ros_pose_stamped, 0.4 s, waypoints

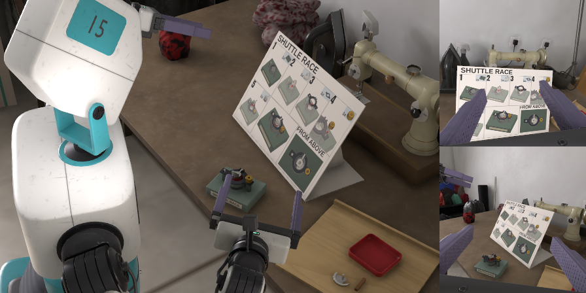R 389 -107 330, 43 90 -9, 89 -44 -14, 128. L 398 420 398, 94 -11 -31, 0 -94 33, 88. Camera 71 -966 1189, 20 75 -63, 97 -26 0
right_pose: {position: {x: 0.3894, y: -0.1068, z: 0.3296}, orientation: {x: -0.651, y: -0.349, z: -0.544, w: 0.398}}
right_gripper: {position: 0.1280}
left_pose: {position: {x: 0.3980, y: 0.4198, z: 0.3975}, orientation: {x: 0.804, y: 0.098, z: 0.571, w: 0.138}}
left_gripper: {position: 0.0880}

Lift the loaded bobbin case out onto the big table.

right_pose: {position: {x: 0.3897, y: -0.1069, z: 0.3290}, orientation: {x: -0.651, y: -0.349, z: -0.543, w: 0.399}}
left_pose: {position: {x: 0.4083, y: 0.3670, z: 0.3439}, orientation: {x: 0.855, y: -0.021, z: 0.501, w: 0.130}}
left_gripper: {position: 0.0347}
